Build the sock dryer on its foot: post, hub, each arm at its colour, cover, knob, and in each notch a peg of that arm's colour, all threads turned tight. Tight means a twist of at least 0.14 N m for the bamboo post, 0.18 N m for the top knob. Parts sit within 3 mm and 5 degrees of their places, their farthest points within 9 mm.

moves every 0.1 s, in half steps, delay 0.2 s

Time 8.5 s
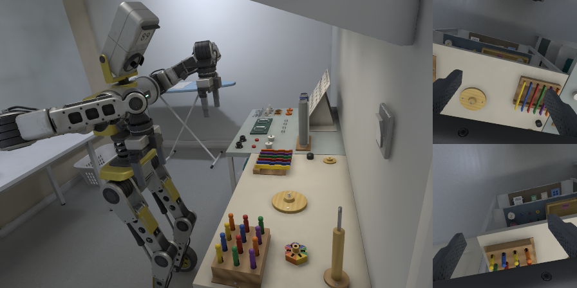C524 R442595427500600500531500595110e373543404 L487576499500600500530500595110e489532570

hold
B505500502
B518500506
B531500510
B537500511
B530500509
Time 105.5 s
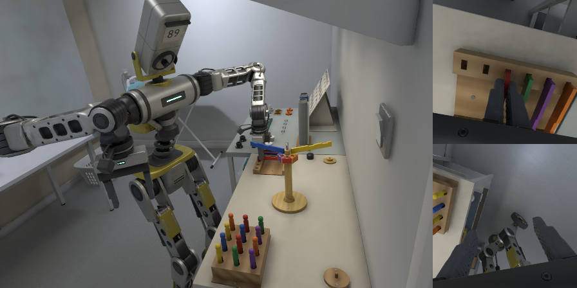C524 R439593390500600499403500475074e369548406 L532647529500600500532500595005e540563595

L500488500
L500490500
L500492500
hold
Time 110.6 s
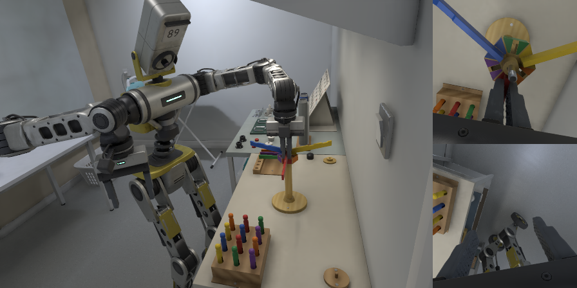C524 R438593390500600499403500475074e369548407 L544607449500600500595500469005e543550522

hold
hold
hold
hold
hold
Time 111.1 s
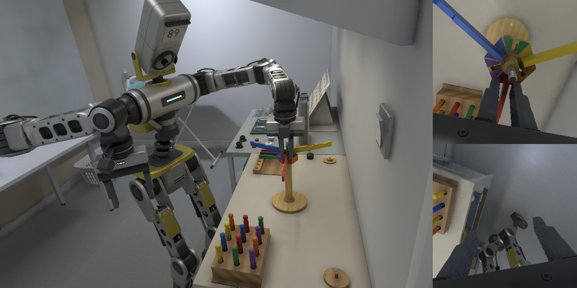C524 R438593390500600499403500475074e369548407 L544608449500600500595500469015e543550522

L500484500e498488501
L501466502e497476503
L499444508500496500500e498468507
L498434523500492500500e504466523
L496446551500482500500e516470550
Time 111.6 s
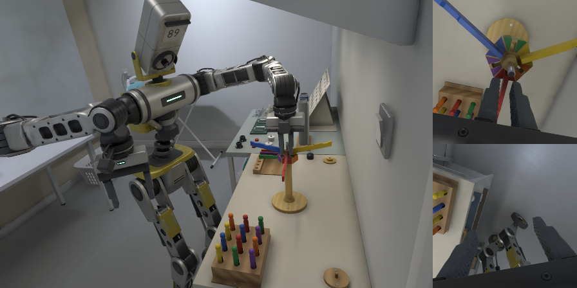C524 R438593390500600499403500475074e369548407 L544601450500600500595500470015e542546522

L492472577500470500500e525480576
L490504600501454502500e529492596
L490528616501442502503
L488546620501436502500
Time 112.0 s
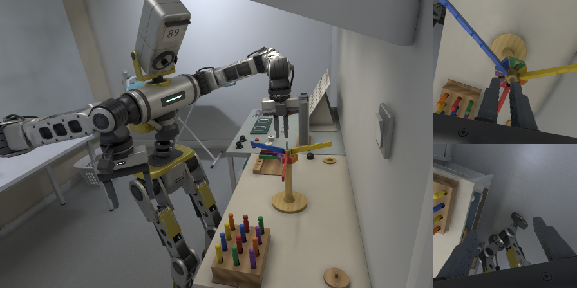C524 R438593390500600499403500475074e369548407 L542594465500600500600500492015e547541538

L487558618500434500500
L487564615501434502500
L489566611500434503500
L489570608501434502500
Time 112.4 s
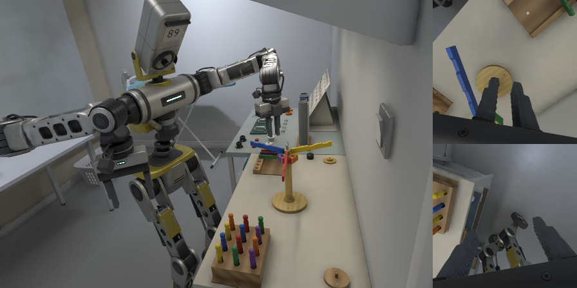C524 R438593390500600499403500475074e369548407 L540606491500600500592500540018e550546562

L488572607501434502500
L490574606500434500500
L488576604500436500500
L489576598501446502500
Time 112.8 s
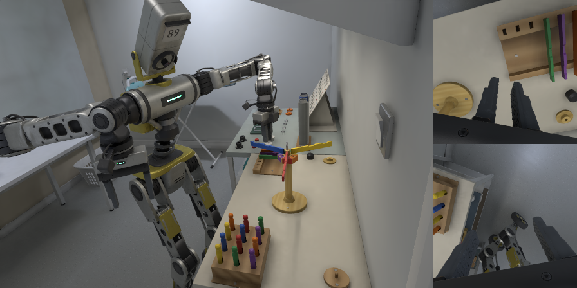C524 R438593390500600499403500475074e369548407 L537621514500600499562500579018e545555586

L491572589501458502500
L494558570500474500500
L494544549502488499500
L498532525
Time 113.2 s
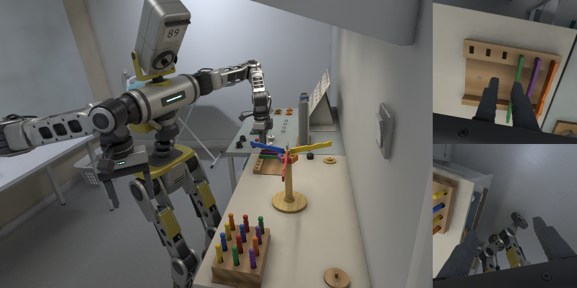C524 R438593390500600499403500475074e369548407 L535636533500600499533501594018e535561603

L501522507
L500512500500500500500
L500504500
hold
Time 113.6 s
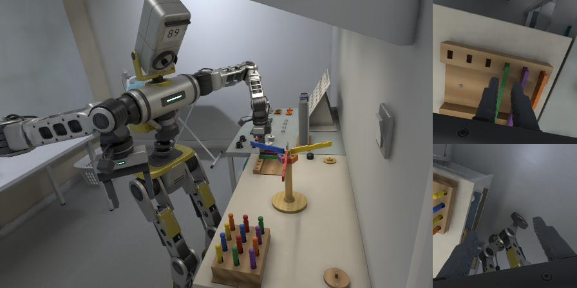C524 R439593390500600499403500475074e369548407 L535641537500600500532500595018e533562604

hold
L500510500
L500520500
L500528500
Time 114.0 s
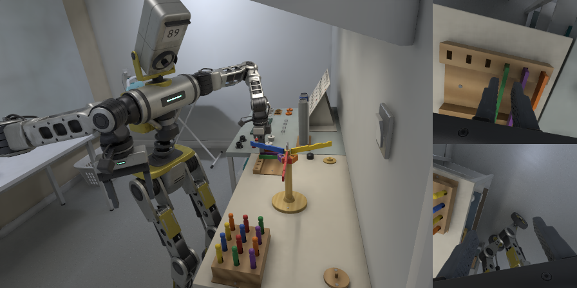C524 R438593390500600499403500475074e369548407 L535642537500600500532500595018e533562604

L502532499500500500497
L500530500
L500522500
L500512500
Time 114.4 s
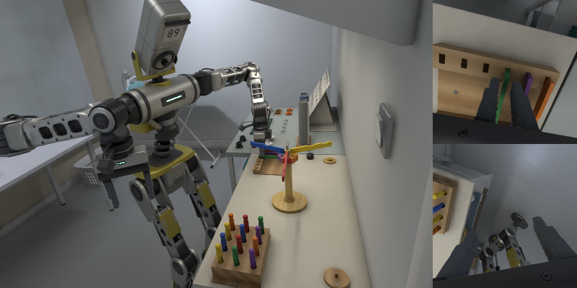C524 R439593390500600499403500475074e369548407 L535649537500600500532500595015e535563602

hold
hold
L500498500500500500485
hold
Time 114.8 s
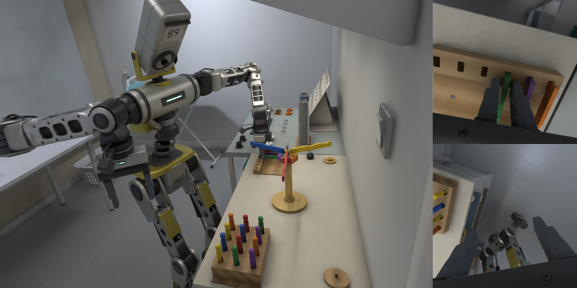C524 R439593390500600499403500475074e369548407 L535650537500600500532500595015e536564601

hold
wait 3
L500498500
L500494500
L500490500
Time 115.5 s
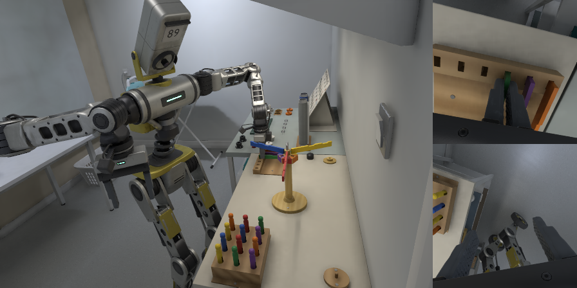C524 R439593390500600499403500475074e369548407 L535650537500600500532500595005e535563602

L500490500
L500490500
L500488500
L500488500
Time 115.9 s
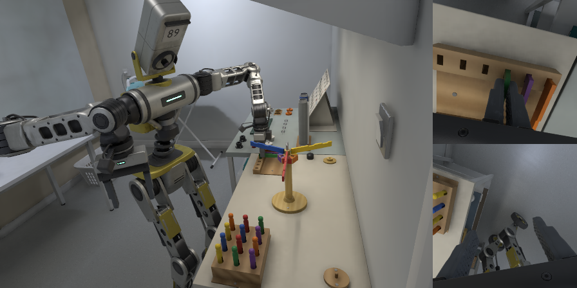C524 R439593390500600499403500475074e369548407 L535648537500600500532500595005e535563602

L500488500
L500488500
L499490498
L500492500
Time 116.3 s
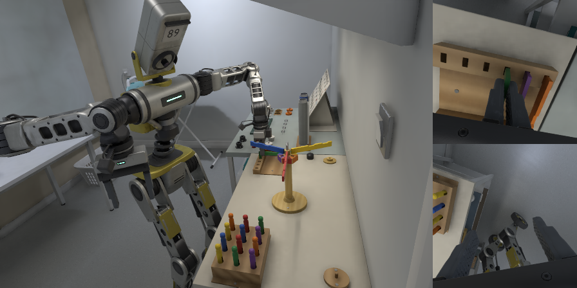C524 R439593390500600499403500475074e369548407 L535645537500600500532500595005e534563603

hold
L500500500
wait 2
L500492500
L502482496
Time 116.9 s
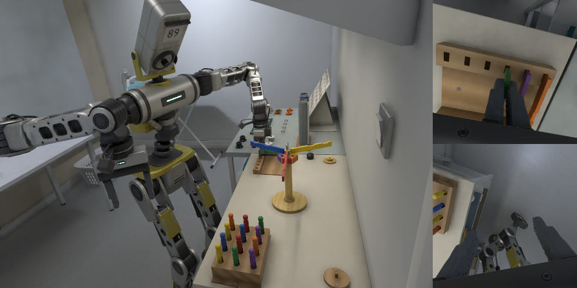C524 R439593390500600499403500475074e369548407 L535644536500600500532500595005e534563603

L505472478500494500500e514490486
L508462457500486500500e529486466
Re498498501 L514450433500468500500e540482445
L517440415500448500500e547480429
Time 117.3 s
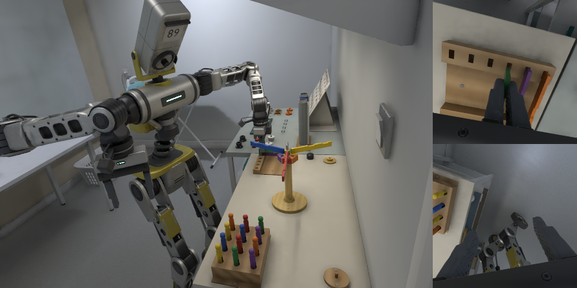C524 R439593390500600499403500475074e369547407 L536639533500600500529500596005e537561600

L520432402500432500500e548472415
Re502504499 L522430398498422501500e541466406
L522432395498418501500
L520432397500416500500
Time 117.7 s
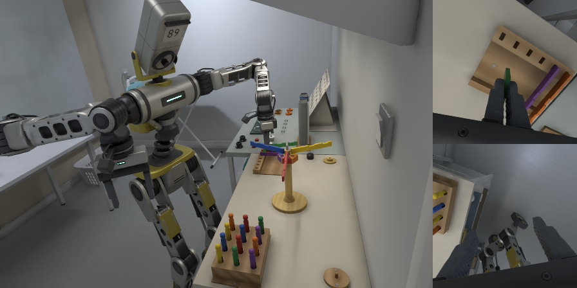C524 R439592390500600499403500474074e369547407 L540626515500600500488500599005e546555582

L520430394499416498500
L520432394499418498500
L520436397500420500500e500464401
L520440400500426500500e491462406
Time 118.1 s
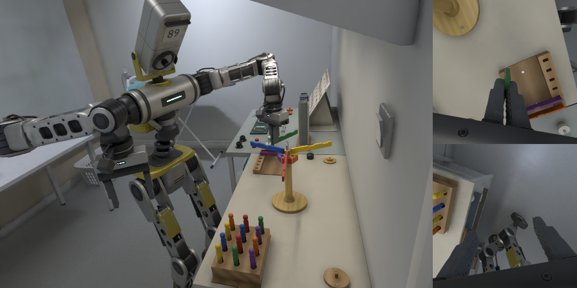C524 R438593390500600499403500475074e369548406 L544611492500600500432500573005e550548560

L517450412499446498500
L515462427499468498500
L511480451499486498500
L505498472
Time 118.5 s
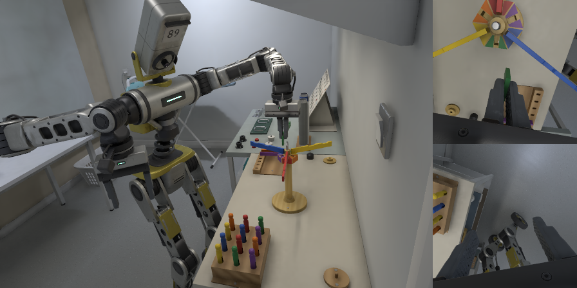C524 R438593390500600499403500475074e369548406 L548599471500600500406500534005e548542542

L501516486
L499524493
L499518496
hold
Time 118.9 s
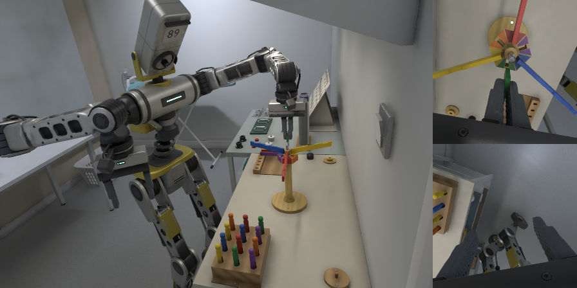C524 R438593390500600499403500475074e369548407 L549600465500600500405500531005e547543537

hold
hold
L500500500
L497504497
L499508496
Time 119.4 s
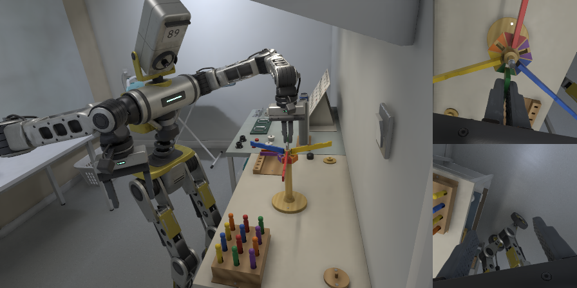C524 R439593390500600499403500475074e369548406 L549601465500600500405500531005e547543537

L500510497
L500510500
L500512500
L500512500
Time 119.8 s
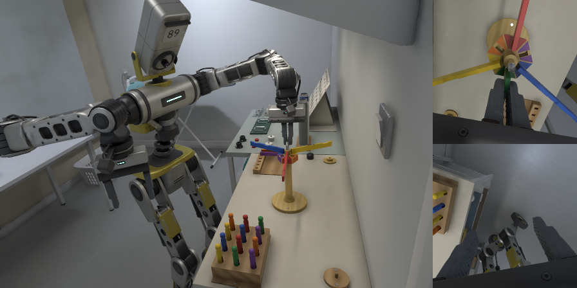C524 R439593390500600499403500475074e369548406 L548603464500600500405500531005e547544537

L500512500
L500510500500498500500
L500510500
L500510500
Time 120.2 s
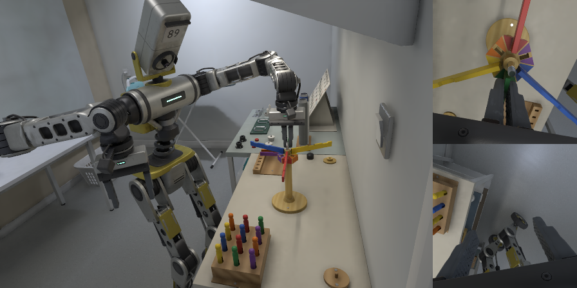C524 R439593390500600499403500475074e369548406 L548605464500600500405500530005e548546536

L500510500
L500508500
hold
hold
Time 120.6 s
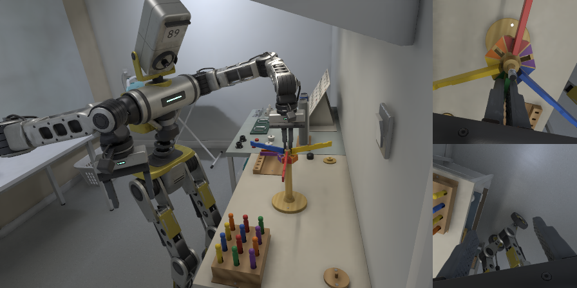C524 R438593390500600499403500475074e369548406 L548607464500600500405500530005e548546536

L500502500500500500510
hold
hold
hold
hold
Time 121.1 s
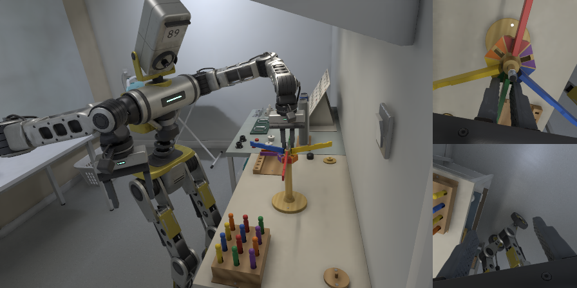C524 R438593390500600499403500475074e369548406 L548608464500600500405500530015e548547536

hold
L500488500
L500474500
L500472506
L498478513500502500500e499480511
L496482535500506500500e504484533
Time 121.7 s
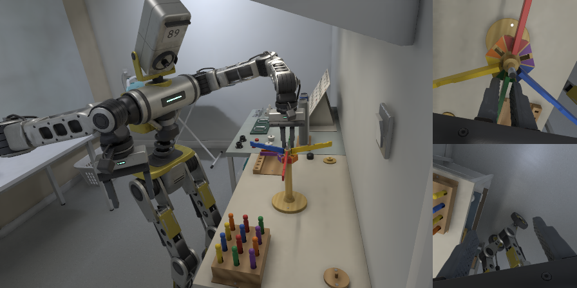C524 R438593390500600499403500475074e369548406 L548604464500600499405500530015e548545537

L492486562500512500500e510492562
L489492590500528500500e512500589
L485496607501546502503e508504606
L483502616501558502500e500512615
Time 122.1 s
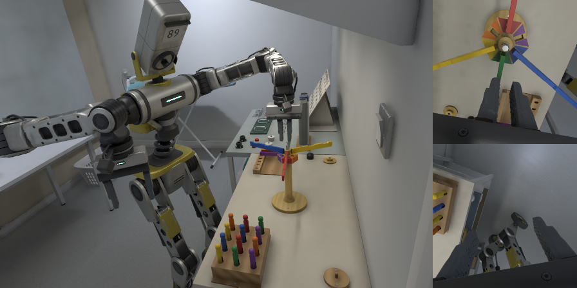C524 R439593390500600499403500475074e369548407 L547601474500600499407501537015e549543550

L482508622500566500500e490518618
L482516622502570499500
L482524622503570500500
L483534619501568502500
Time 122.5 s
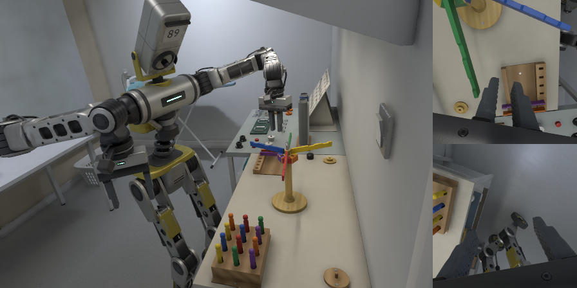C524 R438593390500600499403500475074e369548407 L544602500500600499432501573018e547547576

L484544615501568502500
L485558609503570500500
L487570600503570500500
L489586583502566499500
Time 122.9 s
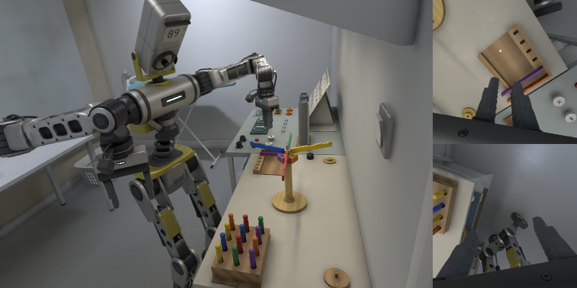C524 R438593390500600499403500475074e369548407 L540610525500600499477501597018e536556600

L490596566500560500500
L492598543500544500500
L497590524502528499503
L501566510
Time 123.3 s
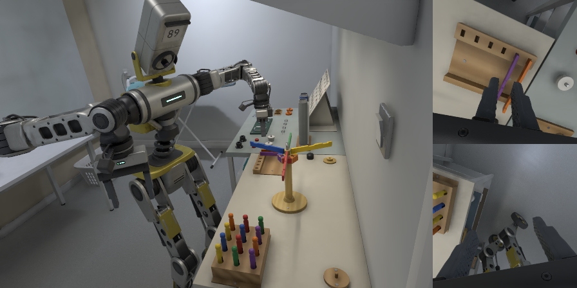C524 R438593390500600499403500475074e369548407 L537629542500600499523501597018e525562612

L500540503500504500500
L500518500
hold
hold
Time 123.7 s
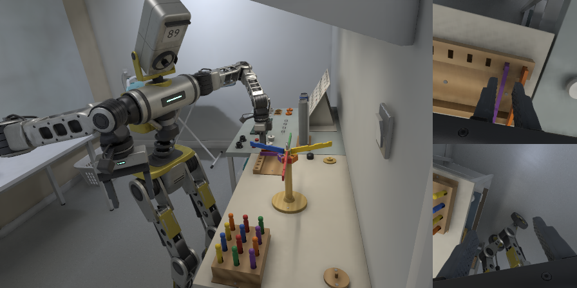C524 R439593390500600499403500475074e369548407 L537641544500600500532500595021e527562611

L500508500500500500497
L500518500500498500495
L500528500
L502532499
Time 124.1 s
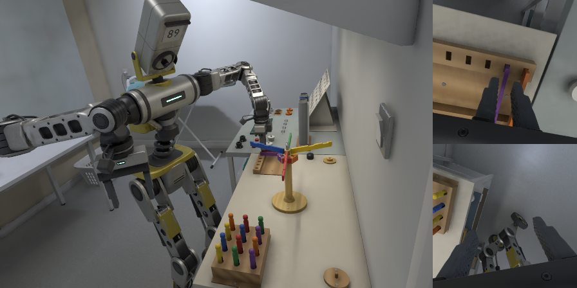C524 R438593390500600499403500475074e369548406 L537644544500600500532500595016e527562610

L502528499
L500522500
L500512500
hold
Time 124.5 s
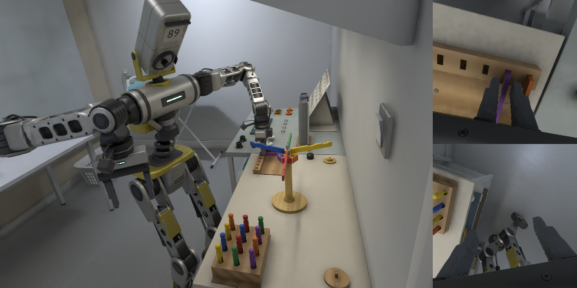C524 R439593390500600499403500475074e369548406 L537650544500600500531500595016e530563608

hold
L500500500500500500484
hold
hold
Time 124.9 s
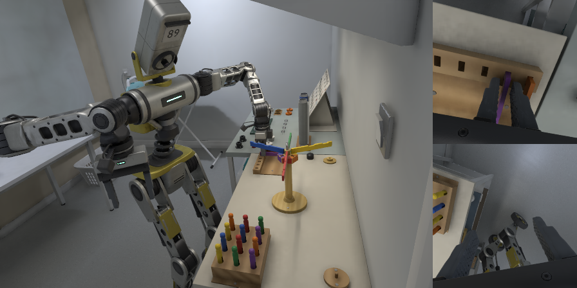C524 R438593390500600499403500475074e369548406 L537650544500600500531500595005e530563608

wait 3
L500498500
L500494500
L500490500
L500488500
L500488500
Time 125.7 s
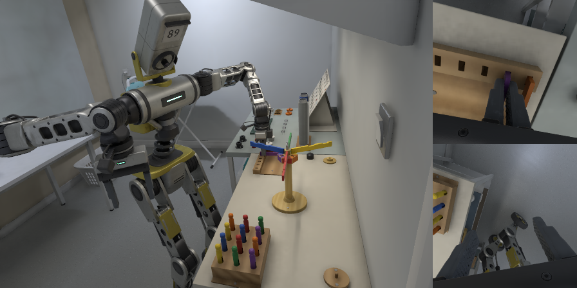C524 R439593390500600499403500475074e369548406 L537649544500600500531500595005e529563608

L500488500
L500488500
L500488500
L500490500
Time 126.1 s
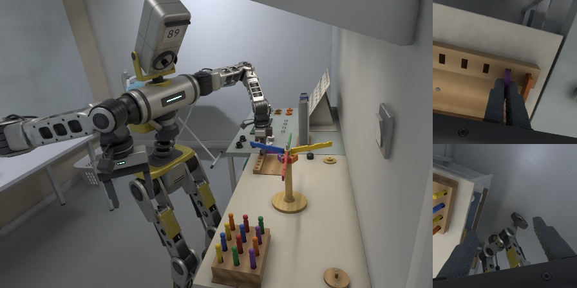C524 R439593390500600499403500475074e369548406 L537647544500600500531500595005e528562609

L500490500
L500492500
hold
hold
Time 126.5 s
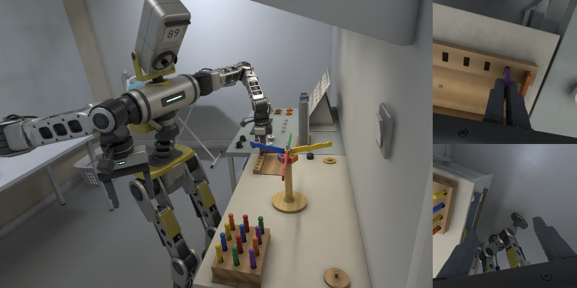C524 R439593390500600499403500475074e369548406 L537644544500600500531500595005e528562610

hold
L500486500
L500468500500504500500
L500440494500512500500
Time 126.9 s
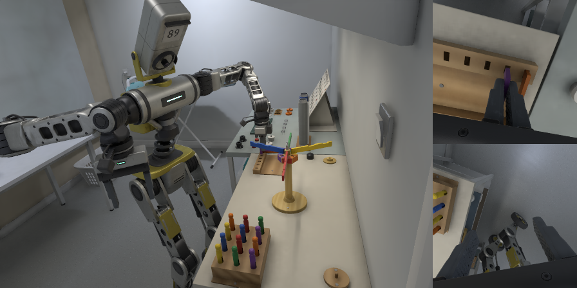C524 R439593390500600499403500475074e369548406 L537643544500600500531500595005e527562610

L500414487500524500500
L499398474500548500500
L499392459500572500500
L499396443501586502500
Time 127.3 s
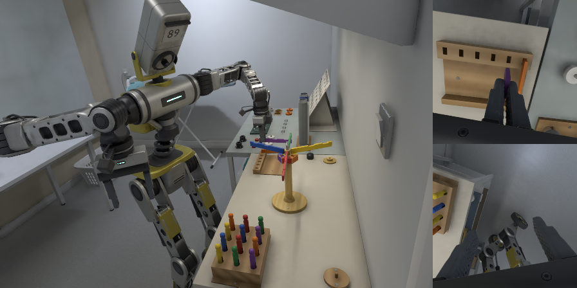C524 R438593390500600499403500475074e369548406 L537626541500600499550501587005e526561612

L498406429503592500500e560464431
L499420415502592499500e565450416
L500430403500592500500e561446404
L499444396500592500500e553452395
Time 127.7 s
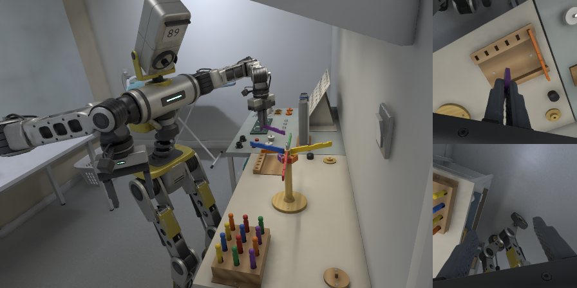C524 R439593390500600499403500475074e369548406 L537605526500600500593500538005e538554598

L498454392500592500500e543458390
L497464388498592501500e534468388
L497472385497592500500e523474384
L499482383499592498500e514482383
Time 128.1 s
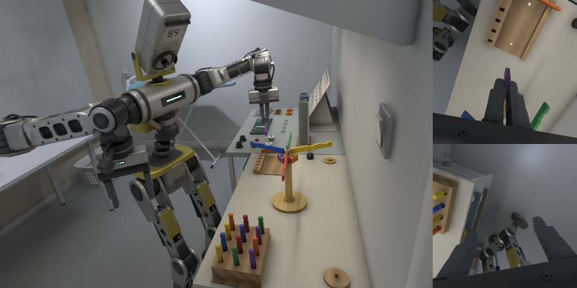C524 R438593390500600499403500475074e369548406 L537595503499600501595501470005e548545574

L499490383499590498500e506490386
L499498381497588500500e497500385
L502504381497584500500e488504387
L503512388499566498500
